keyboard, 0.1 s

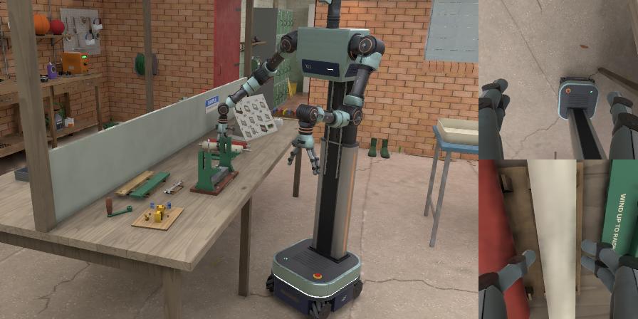R -83 758 2625, 0 100 0, -31 0 -95, 60, tips 0 -39 145, 12 38 146, -12 38 146. L 292 596 1775, 0 100 0, -67 0 74, 126, tips 0 75 145, 12 -74 147, -12 -74 147. Base. Camera 800, 1 31 95, 100 -3 0

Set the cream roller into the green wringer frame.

R> f1
